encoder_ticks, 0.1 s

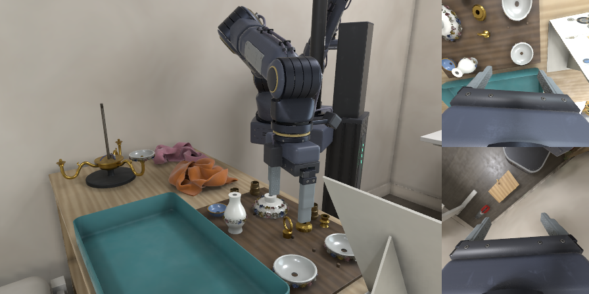R joints 49 -34 -24 119 -20 74 -9, 41 -439 346, 0 0 -100, 87 50 0, 110. L joints 101 48 -42 53 44 74 -85, -199 721 160, 1 -1 -100, -76 65 -1, 100. Torso joints 573. Base. Camera -380 1233 430, 51 -81 -29, -85 -53 -2
2609,1655,1776,3407,1818,2889,1944,110,3194,2594,1570,2649,2548,2889,1076,100,573,0,0,2048

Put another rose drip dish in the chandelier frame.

2609,1655,1776,3407,1818,2888,1944,110,3232,2657,1596,2597,2565,2863,1055,100,573,0,0,2048
